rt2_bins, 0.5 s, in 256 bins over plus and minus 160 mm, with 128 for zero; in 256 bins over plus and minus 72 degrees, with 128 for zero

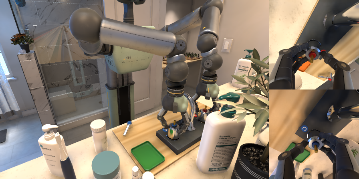R 555 -96 92, 3 3 -100, 71 70 5, 46, tips 0 -29 145, 23 24 147, 0 35 147, -23 23 147. L 554 109 92, 4 3 -100, -87 -49 -4, 45, tips 0 28 144, 23 -24 146, 0 -35 147, -23 -23 146. Base. Camera 863 -468 467, -77 48 -41, 53 85 -1

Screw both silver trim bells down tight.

0 128 128 127 128 128 141 143 128 124 128 128 135 128 128 129 128 128 136 127 128 128 127 128 128 141 145 128 132 128 128 120 128 128 127 127 128 122 129 128 128 128
